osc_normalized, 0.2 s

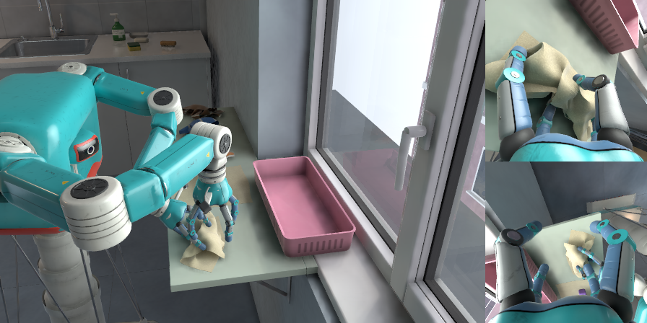R 462 -270 170, 0 0 -100, -57 82 0, 93, tips 0 -53 123, 53 0 123, 0 53 123, -53 0 123. L 429 -93 30, 78 1 -62, 62 1 78, 26, tips 0 23 124, 75 0 122, 0 -16 125, -75 0 122. Base. Camera 465 -1093 768, 7 88 -47, 100 -8 -1

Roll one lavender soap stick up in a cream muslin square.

[0.000, 0.000, 0.000, 0.000, 0.000, 0.000, -0.47, 0.000, 0.000, 0.000, 0.000, 0.000, 0.000, 0.000, 0.000, 0.000, 0.000, 0.000, 0.000, -0.009, 0.001, 0.014, 0.000, 0.000, 0.000, 0.83, 0.000, 0.094, 0.044, 0.061, 0.000, -0.028, 0.000, -0.143, 0.086, -0.051, 0.000, -0.028, 0.000, 0.000, 0.000]
